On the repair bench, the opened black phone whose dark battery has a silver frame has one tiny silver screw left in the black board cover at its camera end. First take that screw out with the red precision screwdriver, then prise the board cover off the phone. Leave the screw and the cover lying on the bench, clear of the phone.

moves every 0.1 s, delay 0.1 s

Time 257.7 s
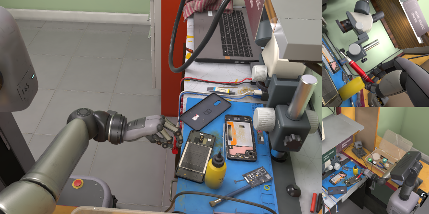C544 R507634357571569487570429502006t513529604i520547605m505547604r491537547e438603291

R497505488516515505500
R496505490513518507500
R493504491511520508500e513505508
R491503491510521509500e513508509
R488503490509522509500e513507509
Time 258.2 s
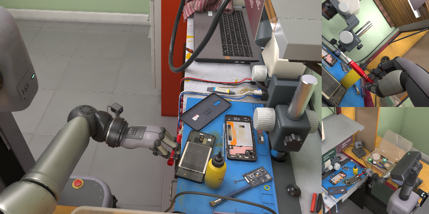C544 R505637352561578486573438471006t513529604i520547605m505547604r491537547e440605293

R487502490509522510500
R486503490509522510500
R488504490510522510500
R491506490510521509500
R495509491510521509500e514490509
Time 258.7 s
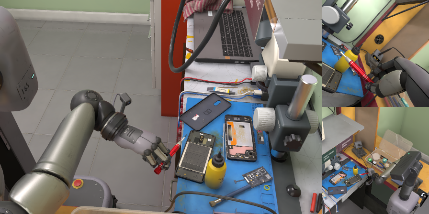C544 R499639348545587481567453442006t513529604i520547605m505547604r491537547e445606297

R499510491509521509500e517477509
R501510491509522509500e518472510
R501509491509522509500e515475510
R501509491509522510500e511484508
R501510491510522510500e509489508
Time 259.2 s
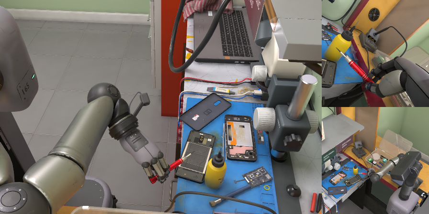C544 R499643344528594483550470419006t513529604i520547605m505547604r491537547e451598300

R502510491510522510500e508489507
R502511492510522509500e507488505
R502510492509521509500
R503511492509520509500
R506511493509519508500
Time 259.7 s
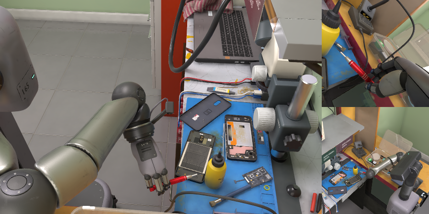C544 R499648340510599490526487404006t513529604i520547605m505547604r491537547e453595303

R511513496507515506500
R518515499
R523516502
R524515504
R519513503
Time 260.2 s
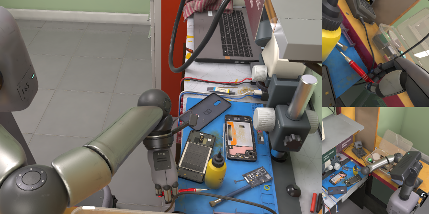C544 R506654340504600495514495401006t513529604i520547605m505547604r491537547e457597307

R511511502t501517494i498491498
R505508501
hold
hold
hold
